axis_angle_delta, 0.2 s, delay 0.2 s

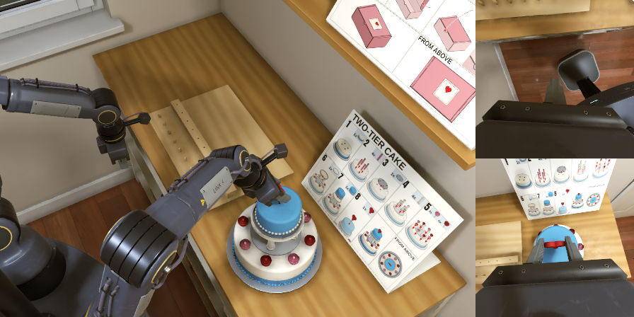R 529 -294 295, 52 -27 -81, -47 -88 -1, 41. L 401 130 212, 1 0 -100, -57 -82 0, 0. Base. Camera -47 -605 1238, 49 37 -78, 59 -81 -1

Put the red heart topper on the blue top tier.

right position: 0.1 -0.1 -0.2; rotation: 0.20 0.98 -0.08 0.4; gripper: 3.6
left position: 0.0 0.0 0.0; rotation: 0.02 1.00 0.00 0.1; gripper: 0.0
base: 0.0 0.0 0.0
